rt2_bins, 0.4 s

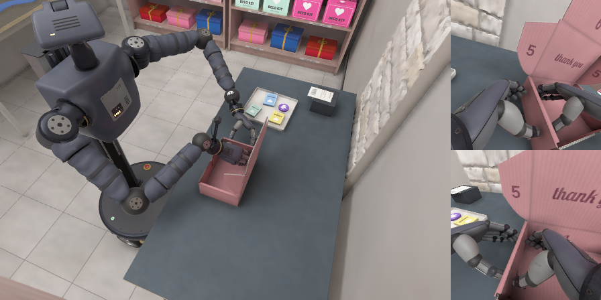R 558 120 43, 0 58 -81, 100 -5 -4, 80, tips 15 0 125, 21 94 125, 4 95 125, -13 95 122, -28 95 107. L 560 158 55, 0 -84 -54, -100 -3 4, 78, tips 15 0 125, 21 -92 125, 4 -94 125, -12 -94 121, -28 -96 107. Base. Camera 756 -561 987, -21 57 -80, 93 36 1

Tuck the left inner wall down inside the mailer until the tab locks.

0 128 128 128 128 128 128 82 128 128 128 128 128 128 128 128 128 128 128 128 128 128 128 128 129 128 127 128 129 56 128 128 128 128 127 128 128 128 128 128 128 128 128 128 128 131 128 128
